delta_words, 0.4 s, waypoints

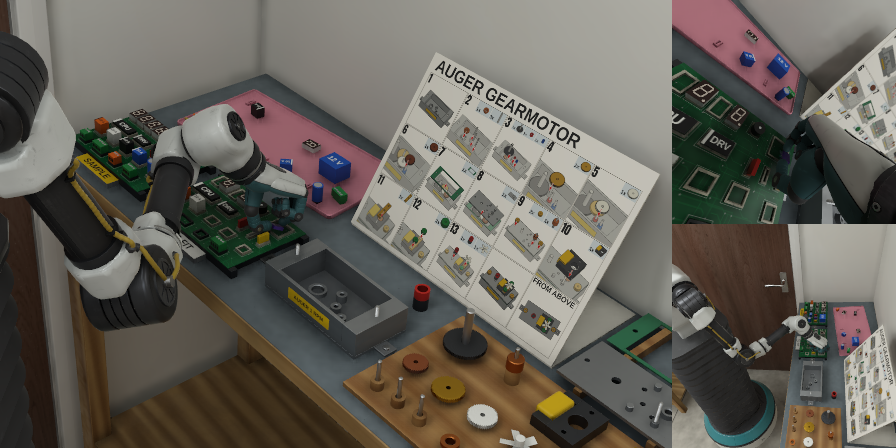R -27 1017 1402, 7 99 -13, 81 2 59, 6, tips 18 32 106, 18 61 108, 6 45 64, -10 42 57, -22 41 52. Base. Camera 1039, 4 58 81, 100 -6 0

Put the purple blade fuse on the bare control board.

R up 5 close 4t500501499i501496498m500500500r500500500l501499501 B500500500
